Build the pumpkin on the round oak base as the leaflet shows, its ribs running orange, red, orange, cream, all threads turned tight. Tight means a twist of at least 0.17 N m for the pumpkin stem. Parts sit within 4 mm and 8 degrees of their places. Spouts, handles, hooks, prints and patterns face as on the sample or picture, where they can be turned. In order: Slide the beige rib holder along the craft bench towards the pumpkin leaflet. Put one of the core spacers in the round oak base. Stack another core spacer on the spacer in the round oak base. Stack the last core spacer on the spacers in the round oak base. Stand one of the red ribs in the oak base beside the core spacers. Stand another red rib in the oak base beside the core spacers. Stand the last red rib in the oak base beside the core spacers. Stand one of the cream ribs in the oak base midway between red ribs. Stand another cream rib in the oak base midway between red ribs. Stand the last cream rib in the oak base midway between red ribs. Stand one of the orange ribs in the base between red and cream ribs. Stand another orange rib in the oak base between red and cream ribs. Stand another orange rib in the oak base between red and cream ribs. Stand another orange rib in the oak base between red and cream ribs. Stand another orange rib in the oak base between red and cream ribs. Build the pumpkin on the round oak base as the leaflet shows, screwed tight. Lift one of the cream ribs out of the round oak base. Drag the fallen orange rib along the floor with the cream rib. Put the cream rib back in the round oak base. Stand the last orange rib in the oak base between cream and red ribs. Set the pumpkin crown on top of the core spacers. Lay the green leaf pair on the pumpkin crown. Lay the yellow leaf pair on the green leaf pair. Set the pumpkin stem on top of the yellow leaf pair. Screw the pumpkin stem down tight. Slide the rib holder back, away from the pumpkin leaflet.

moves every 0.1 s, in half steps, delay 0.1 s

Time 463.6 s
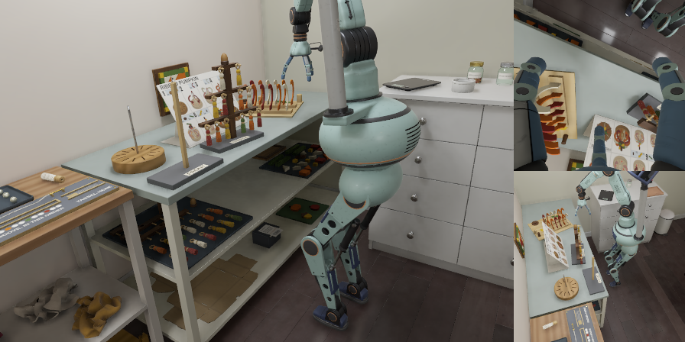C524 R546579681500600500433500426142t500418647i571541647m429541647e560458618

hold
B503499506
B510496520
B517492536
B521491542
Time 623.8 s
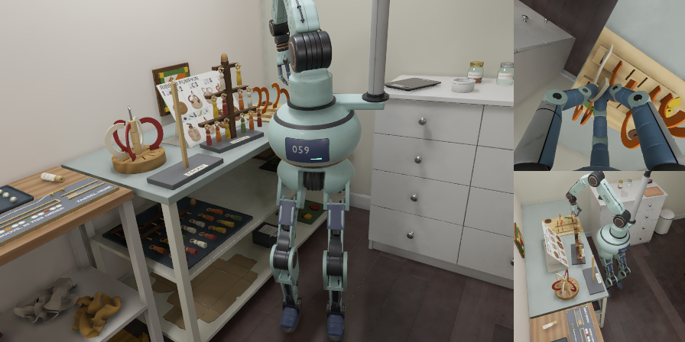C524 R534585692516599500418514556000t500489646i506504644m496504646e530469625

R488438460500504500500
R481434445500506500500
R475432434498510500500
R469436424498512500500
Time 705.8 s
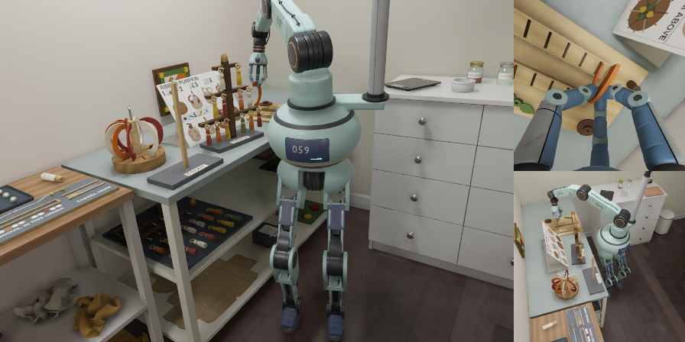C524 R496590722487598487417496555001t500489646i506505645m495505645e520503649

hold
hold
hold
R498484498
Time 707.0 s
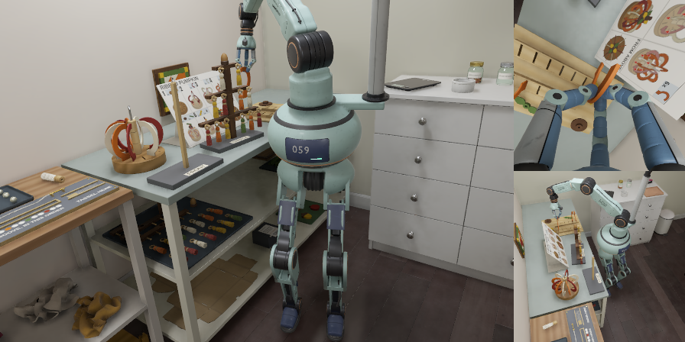C524 R482569703489599487416497554001t500489646i506505645m495505645e514482634

R444468411497498496500
R444472409
R442474411
R442476411498498498500
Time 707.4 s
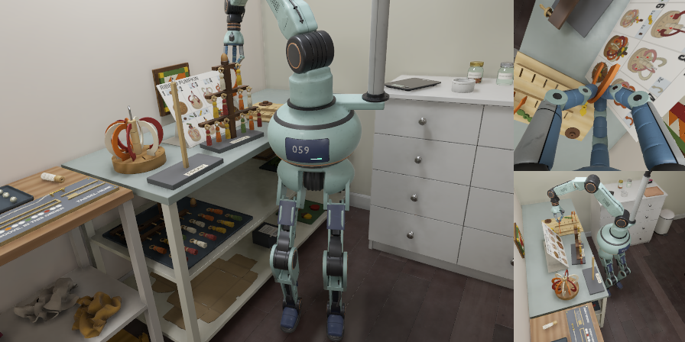C524 R469562683490599487416499554001t500489646i506505645m495505645e509471620

R442478411
R440478410498498498500
R438478410
R437478414498498498500
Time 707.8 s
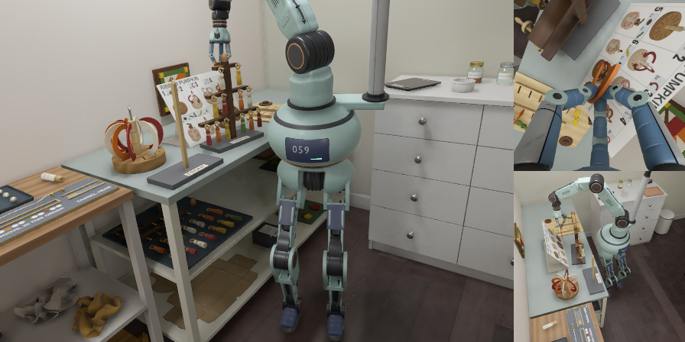C524 R457558664492599486415501553001t500489646i506505645m495505645e505464606

R435480417
R429478418498500498500
R426478423498500498500
R421480430
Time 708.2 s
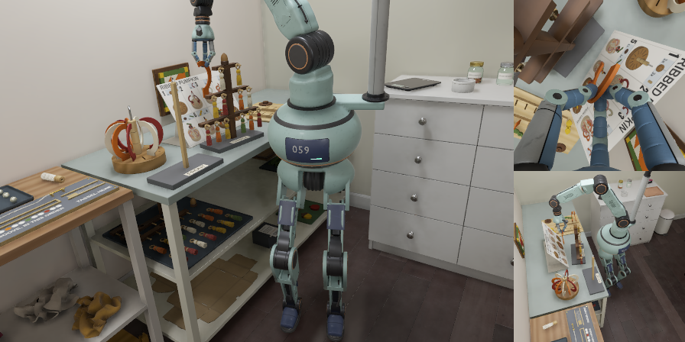C524 R442553645493599485415502552001t500489646i506505645m495505645e501461596

R416482435
R411490438
R409500440
R412516444498498500500
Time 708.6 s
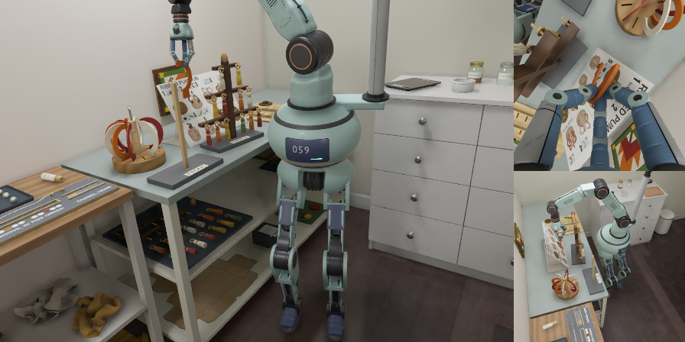C524 R421550630494599485415503552001t500489646i506505645m495505645e491465589

R414532443i483489487m518487486
R421546440500496500500
R427554437500496500500
R433562437498496500500
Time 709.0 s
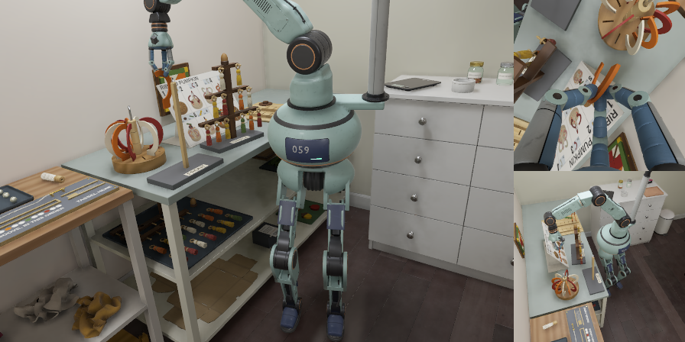C524 R405557618495599484414504550001t500489646i506505645m495505645e482471587

R440566440498496500500
R449568445500496500500
R453568448500496500500
R466566460498496500500
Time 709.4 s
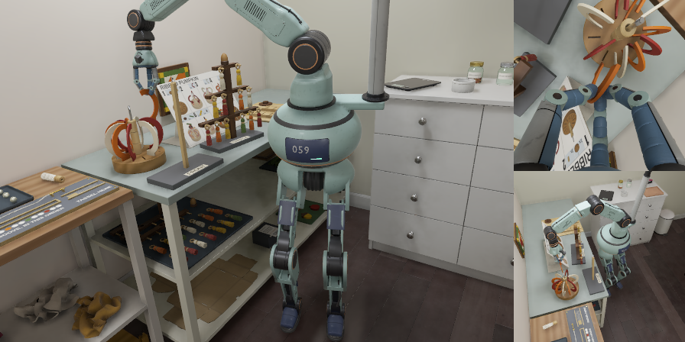C524 R391573604497599484412505547001t500489646i506505645m495505645e469483583

R477562474
R490548488
R497536496
R502520500
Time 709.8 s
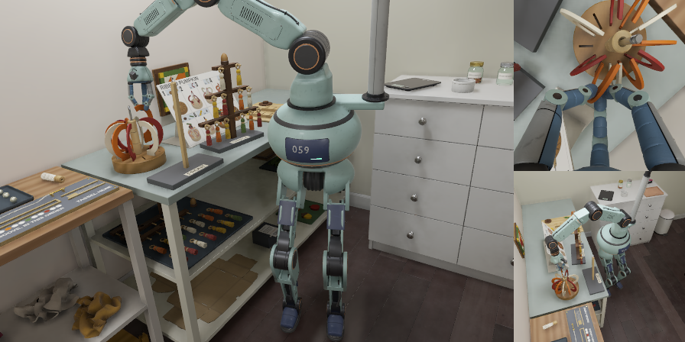C524 R388584601497598483412506546001t500489646i506505645m495505645e465489583

hold
hold
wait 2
R500504502
R500508502
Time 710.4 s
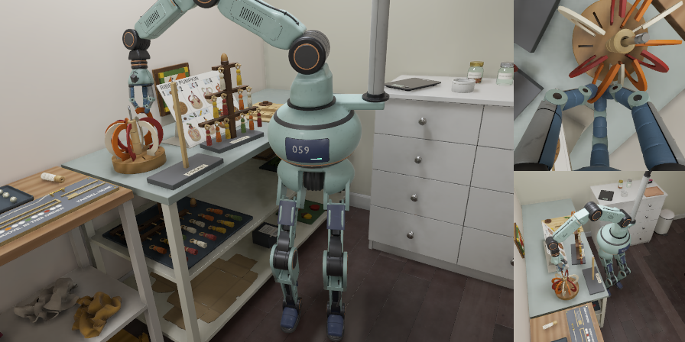C524 R388585601497598483412505546001t500489646i506505645m495505645e464489583

R500510500
R500510500
R500508500
R498508502
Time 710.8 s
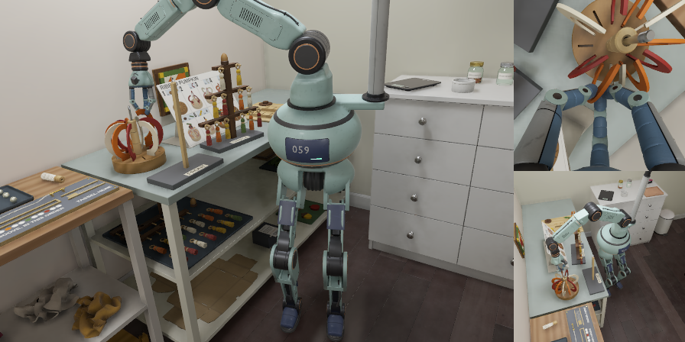C524 R388587601497598483412505546001t500489646i506505645m495505645e464490583

R500510502
R500510500
R500510500
R500510500
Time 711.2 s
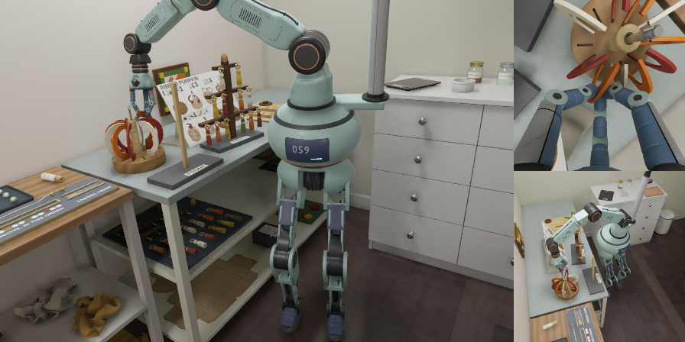C524 R388589601497598483412505546001t500489646i506505645m495505645e463491583

R500512500
R500512500
R500510500
R500510500
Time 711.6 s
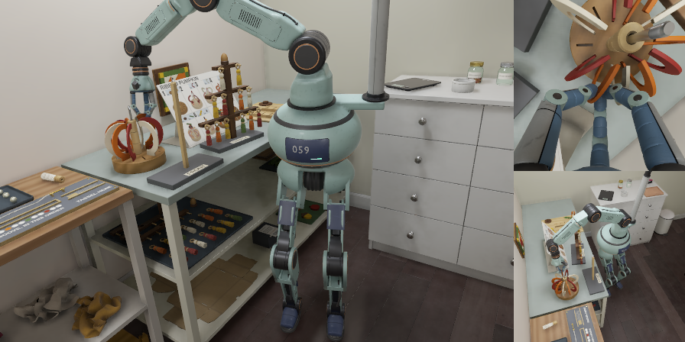C524 R388592601497598483412505546001t500489646i506505645m495505645e463492584

R500512500
R500512500
R500510500
R500508500
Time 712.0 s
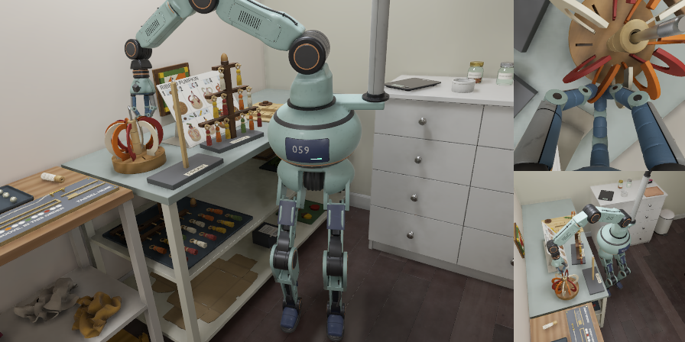C524 R388594601497598483412505546001t500489646i506505645m495505645e462493584

R500500500
hold
hold
hold
